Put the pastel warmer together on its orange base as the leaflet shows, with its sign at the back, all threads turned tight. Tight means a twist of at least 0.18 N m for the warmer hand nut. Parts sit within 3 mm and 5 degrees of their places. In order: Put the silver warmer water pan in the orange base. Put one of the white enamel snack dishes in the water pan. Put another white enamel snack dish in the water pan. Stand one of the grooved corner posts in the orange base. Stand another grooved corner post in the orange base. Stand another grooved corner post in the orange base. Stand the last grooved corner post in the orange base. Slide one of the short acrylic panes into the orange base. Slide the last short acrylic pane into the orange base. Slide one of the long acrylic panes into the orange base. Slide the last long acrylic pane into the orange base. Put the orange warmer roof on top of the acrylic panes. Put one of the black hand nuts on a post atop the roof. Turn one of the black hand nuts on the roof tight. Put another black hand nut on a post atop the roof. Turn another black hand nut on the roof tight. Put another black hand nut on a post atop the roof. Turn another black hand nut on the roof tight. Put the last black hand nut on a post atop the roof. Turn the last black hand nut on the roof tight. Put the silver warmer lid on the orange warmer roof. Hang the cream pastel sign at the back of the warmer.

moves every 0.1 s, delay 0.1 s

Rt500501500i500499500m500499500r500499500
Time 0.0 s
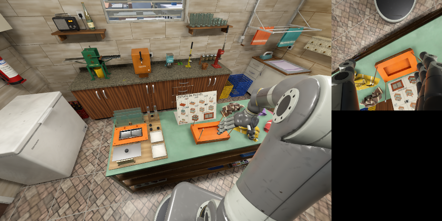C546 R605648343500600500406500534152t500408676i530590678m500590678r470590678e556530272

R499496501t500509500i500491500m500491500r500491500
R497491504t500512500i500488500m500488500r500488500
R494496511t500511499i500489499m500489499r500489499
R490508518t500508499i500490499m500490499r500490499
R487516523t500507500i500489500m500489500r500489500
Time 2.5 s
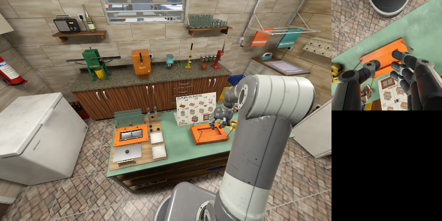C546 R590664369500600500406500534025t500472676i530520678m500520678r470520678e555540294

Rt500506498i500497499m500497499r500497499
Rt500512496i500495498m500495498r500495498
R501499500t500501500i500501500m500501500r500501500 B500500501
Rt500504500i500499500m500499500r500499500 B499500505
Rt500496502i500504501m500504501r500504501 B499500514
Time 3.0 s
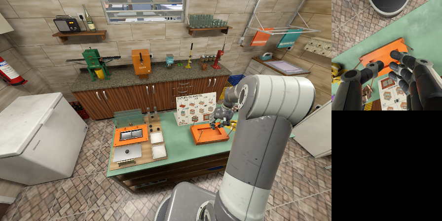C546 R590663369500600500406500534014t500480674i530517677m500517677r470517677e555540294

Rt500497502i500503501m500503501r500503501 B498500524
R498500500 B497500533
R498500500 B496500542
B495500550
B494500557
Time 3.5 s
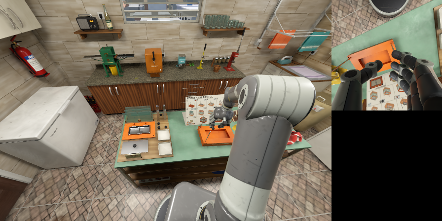C546 R590663369500600500406500534020t500477676i530520678m500520678r470520678e555540294

R499500500 B494500563
B494500570
B493500574
B492499577
B492499579
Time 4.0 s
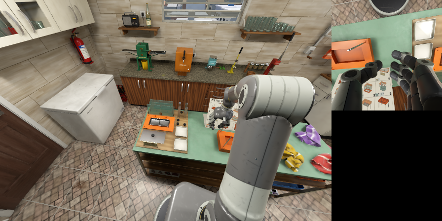C546 R590663369500600500406500534020t500477676i530520678m500520678r470520678e554540294

B492499580
R500500500 B492499580
B493499579
B493499577
B493499574
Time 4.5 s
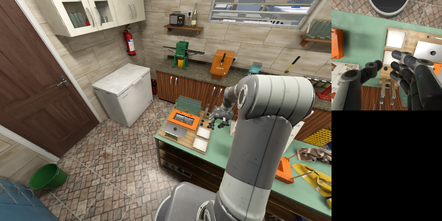C546 R590663369500600500406500534020t500477676i530520678m500520678r470520678e555540294

B493499569
B494500563
B494500557
B495500551
R501500500 B496500542
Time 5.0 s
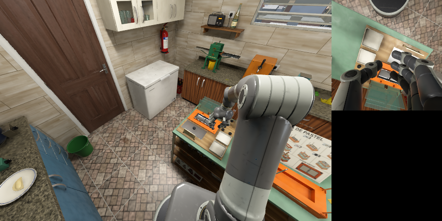C546 R590663369500600500406500534020t500477676i530520678m500520678r470520678e554540294

B497500533
R502500500 B498500525
B499500516
R501500499 B500500508
B506500509
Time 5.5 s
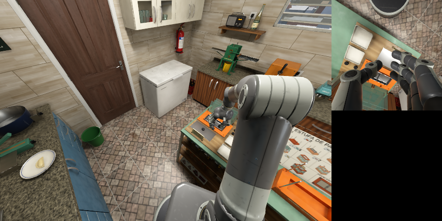C546 R590663369500600500406500534020t500477676i530520678m500520678r470520678e555540294

R501500500 B516500521
B527501537
R499501503 B536501552
R498500502 B543502561
R499500501 B548503568
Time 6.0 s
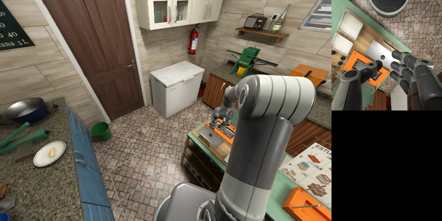C546 R590663369500600500406500534020t500477676i530520678m500520678r470520678e555540294

B549503569
B547503565
B543502560
B537502551
B528501539
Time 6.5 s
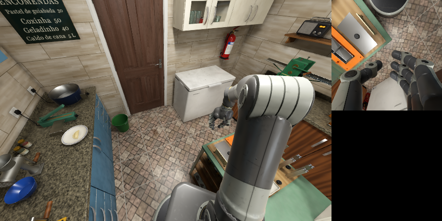C546 R590663369500600500406500534020t500477676i530520678m500520678r470520678e554540294

B517501522
R501499497 B506500508
R502498497
R501499498
hold
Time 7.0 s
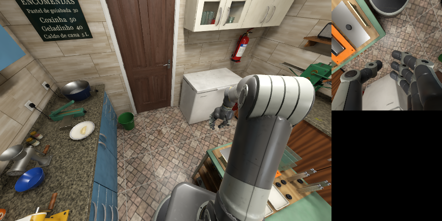C546 R590663369500600500406500534020t500477676i530520678m500520678r470520678e555540294

hold
hold
hold
hold
hold
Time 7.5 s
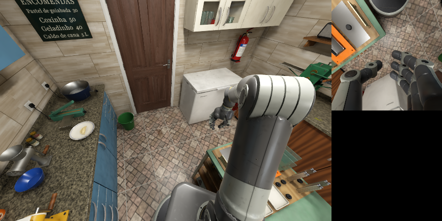C546 R590663369500600500406500534020t500477676i530520678m500520678r470520678e555540294

B500500499
B500500493
B501500483
B501500472
R502500500 B501500462
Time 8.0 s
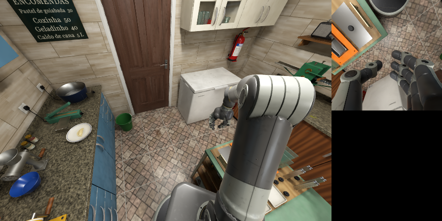C546 R590663369500600500406500534020t500477676i530520678m500520678r470520678e555540294

B502500453
R501500499 B502500445
B502500438
R501500499 B503500432
B503500426
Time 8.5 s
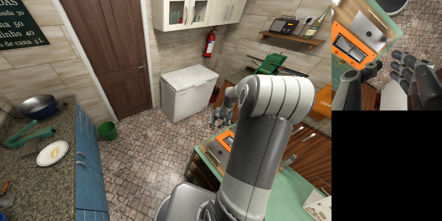C546 R591663368500600500406500534020t500477676i530520678m500520678r470520678e555540294

R501500500 B503500423
B503500421
B503500421
B503500422
B503500425
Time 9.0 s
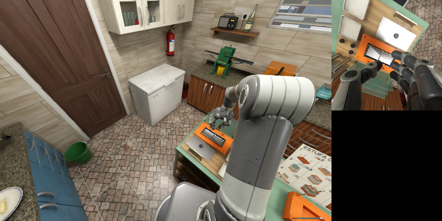C546 R591663368500600500406500534020t500477676i530520678m500520678r470520678e555540294

B503500429
B503500434
B502500440
B502500448
B502500457
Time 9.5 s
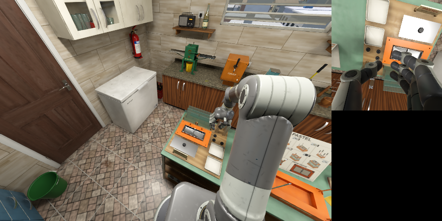C546 R591663368500600500406500534020t500477676i530520678m500520678r470520678e555540294

R499500500 B501500467
B501500476
R498499500 B501500487
hold
R499500501
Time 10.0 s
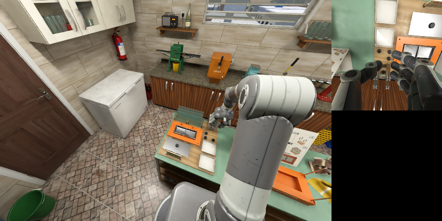C546 R590663368500600500406500534020t500477676i530520678m500520678r470520678e555540294

hold
hold
hold
R498495501
R495492503
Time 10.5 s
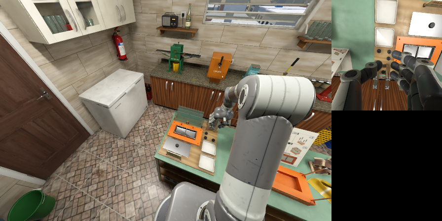C546 R590663369500600500406500534020t500477676i530520678m500520678r470520678e555540293

R489502506
R483516510
R476528514
R472533517500501500500
R470535517
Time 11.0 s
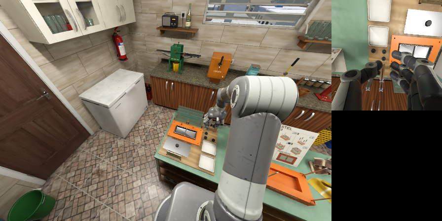C546 R580672375500600500406500534020t500477676i530520678m500520678r470520678e552545300

R470536517
R470536517501501500500
R470535517
R470535517
R469535518e484525523
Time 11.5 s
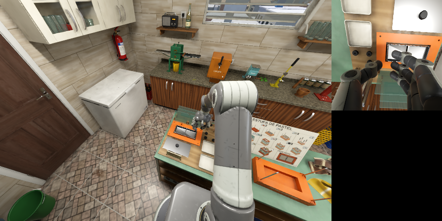C546 R563692384500600500407500535020t500477676i530520678m500520678r470520678e546556313

R469536517e482526522
R470535517501501500500
R474531515
R478526513
R483520510
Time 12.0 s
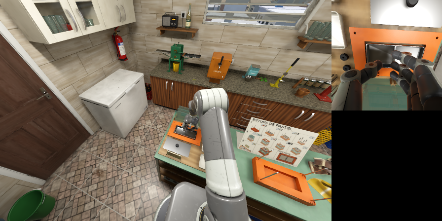C546 R548710393500600500407500536020t500477676i530520678m500520678r470520678e537571324

R488514507
R494507503
hold
hold
hold
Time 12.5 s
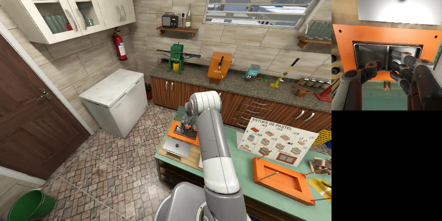C546 R545714395500600500407500536020t500477676i530520678m500520678r470520678e536574326

hold
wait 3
R501507500
R500515501499501500500
R500520501
R501519500
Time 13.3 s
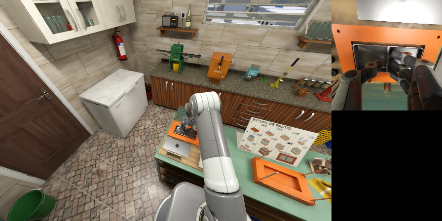C546 R545718395500600499407500537020t500477676i530520678m500520678r470520678e536578328

R501515499
R500511499
R500506500
R500502500
R500500500
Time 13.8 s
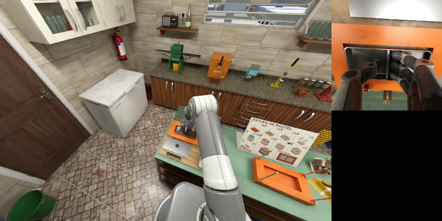C546 R545724395500600499407500537020t500477676i530520678m500520678r470520678e537582330

Rt500504500i500496500m500496500r500496500
Rt500505500i500495500m500495500r500495500
Rt500505500i500495500m500495500r500495500
Rt500505500i500495500m500495500r500495500
Rt500505500i500495500m500495500r500495500
Rt500505500i500495500m500495500r500495500
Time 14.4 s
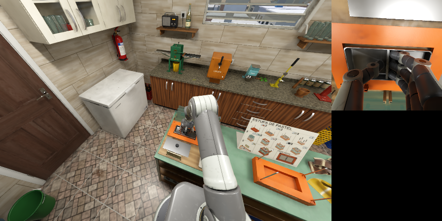C546 R545724395500600499407500537009t500483676i530515678m500515678r470515678e537582330

Rt500505500i500495500m500495500r500494500
Rt500501500i500498500m500499500r500499500
R501500500t500509496i500495498m500495498r500495498
Rt500519490i500490495m500490495r500490495
Rt500527485i500486493m500486493r500486493
Rt500525486
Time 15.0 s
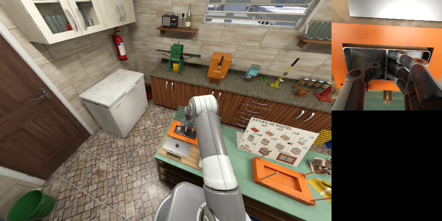C546 R545725395500600499407500537001t500487675i530510678m500511678r470511678e537582330

Rt500525487i500486494m500486494r500486494
hold
hold
R500487499
R502474498
R511470493
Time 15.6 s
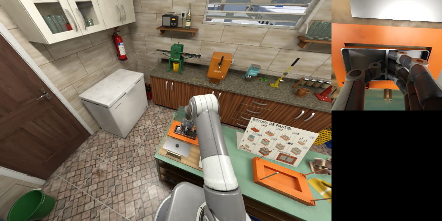C546 R545719395500600500407500537000t500487675i530510678m500510678r470510678e537578328

R522473486
R533476480500501500500e514475486
R538478476
R541479474
R541480473
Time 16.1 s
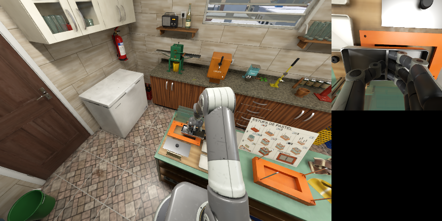C546 R563706384500600500407500538000t500487675i530510678m500510678r470510678e546564320

R542480474
R541479474
R542479473
R542480473499501500500e517484482
R542480474e515486482
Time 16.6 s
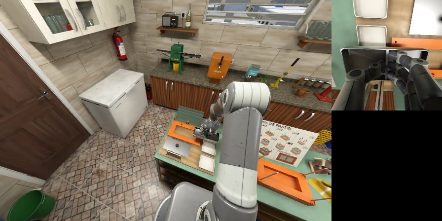C546 R586695369500600500408500538000t500487675i530510678m500510678r470510678e558553309

R541479475
R542479473
R542479473
R542480474500501500500
R541480474
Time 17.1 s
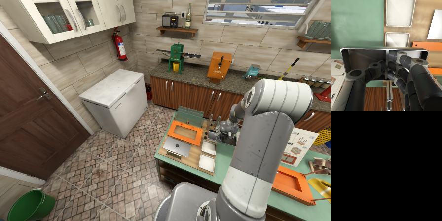C546 R609684355500600500408500539000t500487675i530510678m500510678r470510678e568546298

R541480474
R541479474
R541479474499501500500e510495487
R541479474
R541480474
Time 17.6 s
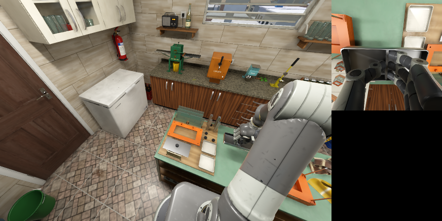C546 R632673341500600500408500540000t500487675i530510678m500510678r470510678e575542289

R541481474
R540484476
R537489477
R539495475
R543498473500501499500
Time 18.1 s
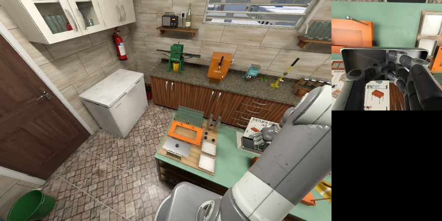C546 R653666327499600500408500540000t500487675i530510678m500510678r470511678e584543283

R545500471
R544500472500501500500e523512498
R542503473
R540509475
R535523477
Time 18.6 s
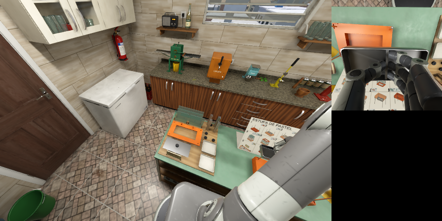C546 R677668312499600500409499541000t500487675i530510678m500510678r470510678e598550281

R529535481
R523542485500501499500
R522544487
R521545487
R521545487e525532502
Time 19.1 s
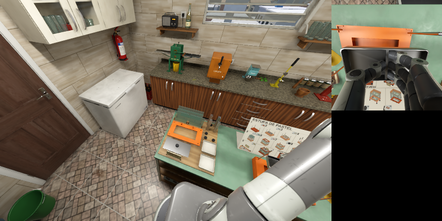C546 R691691303499600499409500542000t500487675i530510678m500510678r470510678e613566282

R519542487
R516536489
R511527493
R506519497
R502510500
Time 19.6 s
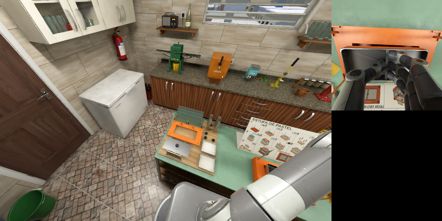C546 R699709298499600499409500542000t500487675i530510678m500510678r470511678e623579281

R500503500
hold
hold
hold
hold
R499499500
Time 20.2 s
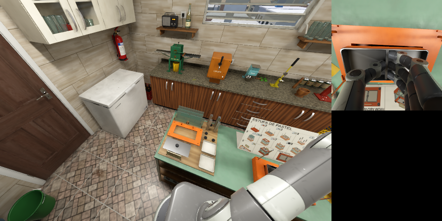C546 R699710298500600500409500542000t500487675i530510678m500510678r470511678e623580281

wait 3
R499500500
R499502501500501501500
R498504501
R498505501500501501500
R498504501500501501500
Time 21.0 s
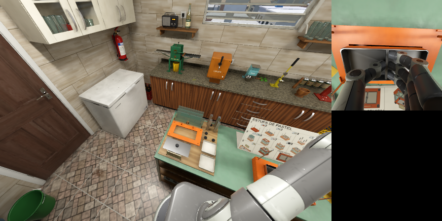C546 R698712299499600499410499543000t500487675i530510678m500510678r470511678e624581281

R499504501
R500504501
R500505500
R500505500
R500505500
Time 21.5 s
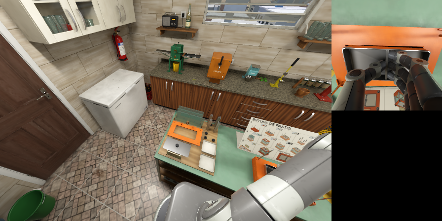C546 R699713299498600500410498543000t500487675i530510678m500510678r470510678e625583282

R500500500
hold
hold
hold
hold
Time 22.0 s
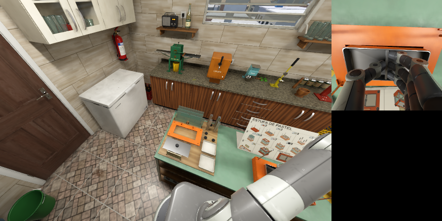C546 R698713299498600500410498543000t500487675i530510678m500510678r470510678e624583281

hold
R500496499
R500492499
hold
hold
hold
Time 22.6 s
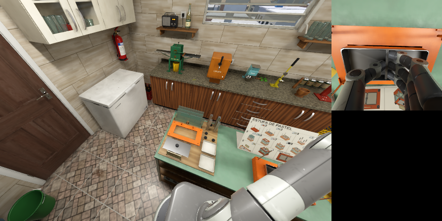C546 R698711299498600500410499543000t500487675i530510678m500510678r470510678e624581281

hold
hold
R499500501499500500500
R499501501499500499500
R500503501
R500504500
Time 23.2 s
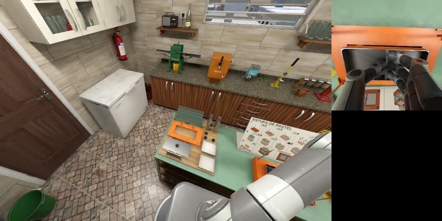C546 R698712299499600499410500543000t500487675i530510678m500510678r470510678e624582282

R500505500
R500505500
R500499500
hold
R500500500
